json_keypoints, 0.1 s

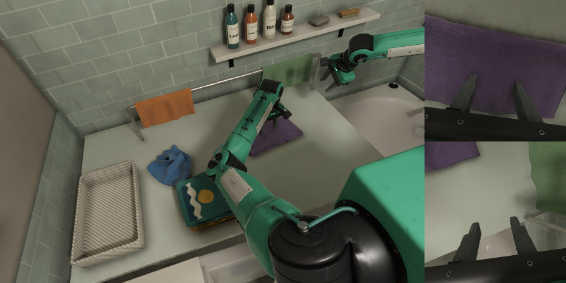R 688 -239 184, 43 10 -90, 90 -5 42, 44. L 672 14 42, -1 0 -100, -13 99 0, 52. Base. Camera 4 368 820, 66 -10 -74, -29 -95 -13
{"right": {"points": [636.9, -250.6, 292.0, 659.2, -237.4, 170.5, 717.3, -240.7, 197.8]}, "left": {"points": [673.6, 14.0, 162.1, 667.8, 49.6, 42.0, 677.0, -22.2, 42.1]}, "base": [0.0, 0.0, 0.000]}

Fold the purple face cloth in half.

{"right": {"points": [636.8, -250.5, 292.1, 659.1, -237.4, 170.6, 717.2, -240.6, 197.9]}, "left": {"points": [673.2, 14.2, 147.4, 667.7, 49.8, 27.4, 676.8, -22.1, 27.5]}, "base": [0.1, -0.1, 0.000]}
